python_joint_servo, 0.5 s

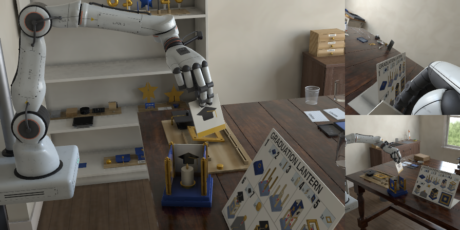R joints -2 5 98 -81 81 78, 637 -167 301, 20 -27 -94, 20 -93 31, 0, tips 21 56 176, 33 77 178, 8 77 177, -15 60 80, -31 60 72. Torso joints 531. Base. Camera 405 -1478 778, 9 93 -37, 99 -12 -4
arm.servo_j([-0.042, 0.088, 1.716, -1.410, 1.409, 1.361])
arm.gripper.move(0.000)
arm.move_thumb(0.021, 0.056, 0.176)
arm.move_index(0.033, 0.077, 0.178)
arm.move_middle(0.008, 0.077, 0.177)
arm.move_ring(-0.015, 0.060, 0.080)
arm.move_little(-0.031, 0.060, 0.072)
torso.move(0.531)
base.move(0.000, 0.000, 0.000)

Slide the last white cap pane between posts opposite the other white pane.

arm.servo_j([-0.031, 0.219, 1.584, -1.652, 1.881, 1.243])
arm.move_thumb(0.023, 0.065, 0.173)
arm.move_index(0.032, 0.073, 0.176)
arm.move_middle(0.008, 0.073, 0.176)
arm.move_ring(-0.015, 0.060, 0.079)
arm.move_little(-0.030, 0.059, 0.072)
